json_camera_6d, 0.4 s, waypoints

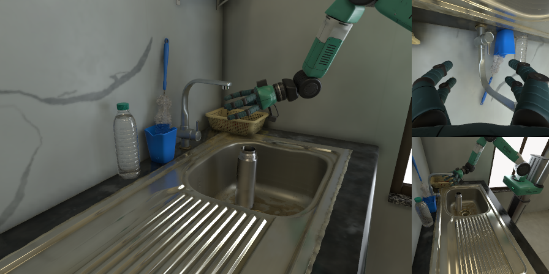R 78 -98 963, -95 28 15, -6 33 -94, 101, tips 18 -58 147, 18 59 146, -18 58 147, -18 -58 146. Camera 1191, 0 -94 -33
{"arm": {"position": [0.078, -0.098, 0.963], "rotation": [0.310, 0.901, 0.302, -0.056, 0.335, -0.941], "gripper": 0.101, "thumb": [0.018, -0.058, 0.147], "index": [0.018, 0.059, 0.146], "middle": [-0.018, 0.058, 0.147], "ring": [-0.018, -0.058, 0.146]}}

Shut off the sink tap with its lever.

{"arm": {"position": [0.085, -0.100, 0.957], "rotation": [0.311, 0.901, 0.302, -0.051, 0.334, -0.941], "gripper": 0.100, "thumb": [0.018, -0.059, 0.146], "index": [0.018, 0.058, 0.147], "middle": [-0.018, 0.058, 0.147], "ring": [-0.018, -0.058, 0.146]}}
